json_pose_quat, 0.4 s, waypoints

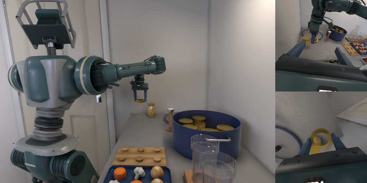R 493 -278 141, 0 0 -100, 6 100 0, 65. L 455 -92 244, -2 -97 -24, -100 2 2, 100. Base. Camera -573 -652 392, 93 34 -17, 34 -94 -4
{"right": {"position": [0.493, -0.278, 0.141], "rotation": [0.002, 0.032, 0.999, 0.002], "gripper": 0.065}, "left": {"position": [0.455, -0.092, 0.244], "rotation": [0.445, 0.554, -0.558, 0.429], "gripper": 0.100}, "base": [0.000, 0.000, 0.000]}

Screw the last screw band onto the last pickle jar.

{"right": {"position": [0.570, -0.336, 0.189], "rotation": [0.000, 0.032, 0.999, 0.002], "gripper": 0.056}, "left": {"position": [0.455, -0.092, 0.243]}}
